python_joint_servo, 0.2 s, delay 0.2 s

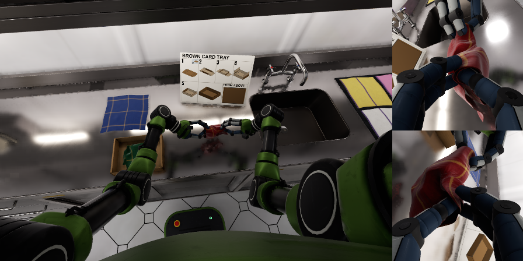R joints 24 8 85 31 -106 -78, 519 -215 151, 32 88 -35, 41 20 89, 0, tips 0 -7 146, 12 6 148, -12 7 147. L joints -16 20 63 52 -101 -28, 527 -121 152, 12 -93 -34, -87 7 -48, 0, tips 0 8 146, 12 -4 148, -12 -4 147. Torso joints 840. Base. Camera 99 -11 928, 48 -7 -88, -15 -99 0
right.servo_j([0.421, 0.133, 1.480, 0.538, -1.846, -1.358])
right.gripper.move(0.000)
right.move_thumb(0.000, -0.007, 0.146)
right.move_index(0.012, 0.006, 0.148)
right.move_middle(-0.012, 0.007, 0.147)
left.servo_j([-0.280, 0.351, 1.098, 0.911, -1.767, -0.482])
left.gripper.move(0.000)
left.move_thumb(0.000, 0.008, 0.146)
left.move_index(0.012, -0.004, 0.148)
left.move_middle(-0.012, -0.004, 0.147)
torso.move(0.840)
base.move(0.000, 0.000, 0.000)

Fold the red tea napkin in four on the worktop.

right.servo_j([0.416, 0.152, 1.502, 0.565, -1.891, -1.312])
right.move_thumb(0.000, 0.003, 0.142)
right.move_index(0.012, -0.004, 0.144)
right.move_middle(-0.012, -0.002, 0.143)
left.servo_j([-0.258, 0.374, 1.060, 1.027, -1.812, -0.372])
left.gripper.move(0.001)
left.move_thumb(0.000, -0.002, 0.142)
left.move_index(0.012, 0.006, 0.143)
left.move_middle(-0.012, 0.004, 0.144)
